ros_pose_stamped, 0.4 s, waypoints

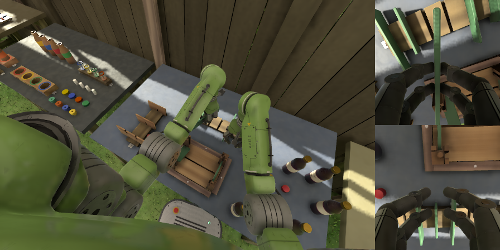R 463 -78 144, -1 0 -100, 20 98 0, 17, tips 18 -17 147, 18 16 146, -18 17 146, -18 -16 146. L 538 76 156, 1 0 -100, -57 -82 -1, 2, tips 18 8 146, 18 -9 146, -18 -8 146, -18 9 146. Base. Camera 99 22 797, 49 16 -85, 32 -95 0
right_pose: {position: {x: 0.4632, y: -0.0783, z: 0.1444}, orientation: {x: -0.098, y: -0.995, z: 0.001, w: 0.003}}
right_gripper: {position: 0.0172}
right_thumb: {thumb_x: 0.0185, thumb_y: -0.0167, thumb_z: 0.1465}
right_index: {index_x: 0.0184, index_y: 0.0165, index_z: 0.1465}
right_middle: {middle_x: -0.0184, middle_y: 0.0168, middle_z: 0.1463}
right_ring: {ring_x: -0.0184, ring_y: -0.0164, ring_z: 0.1461}
left_pose: {position: {x: 0.5379, y: 0.0756, z: 0.1559}, orientation: {x: -0.955, y: 0.298, z: -0.007, w: 0.003}}
left_gripper: {position: 0.0016}
left_thumb: {thumb_x: 0.0185, thumb_y: 0.0081, thumb_z: 0.1462}
left_index: {index_x: 0.0184, index_y: -0.0095, index_z: 0.1456}
left_middle: {middle_x: -0.0184, middle_y: -0.0083, middle_z: 0.1463}
left_ring: {ring_x: -0.0184, ring_y: 0.0093, ring_z: 0.1462}
base: {forward: 0.0000, left: 0.0000, turn_left: 0.000}

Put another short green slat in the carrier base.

right_pose: {position: {x: 0.5586, y: -0.1026, z: 0.1147}, orientation: {x: -0.103, y: -0.995, z: 0.000, w: 0.001}}
right_thumb: {thumb_x: 0.0185, thumb_y: -0.0168, thumb_z: 0.1465}
right_index: {index_x: 0.0184, index_y: 0.0166, index_z: 0.1464}
right_middle: {middle_x: -0.0184, middle_y: 0.0163, middle_z: 0.1462}
right_ring: {ring_x: -0.0184, ring_y: -0.0165, ring_z: 0.1461}
left_pose: {position: {x: 0.4690, y: 0.0876, z: 0.1545}, orientation: {x: -0.894, y: 0.447, z: -0.001, w: 0.003}}
left_gripper: {position: 0.0000}
left_thumb: {thumb_x: 0.0184, thumb_y: -0.0154, thumb_z: 0.1327}
left_index: {index_x: 0.0184, index_y: 0.0198, index_z: 0.1274}
left_middle: {middle_x: -0.0184, middle_y: 0.0252, middle_z: 0.1257}
left_ring: {ring_x: -0.0184, ring_y: -0.0232, ring_z: 0.1259}
base: {forward: 0.0001, left: 0.0000, turn_left: 0.000}
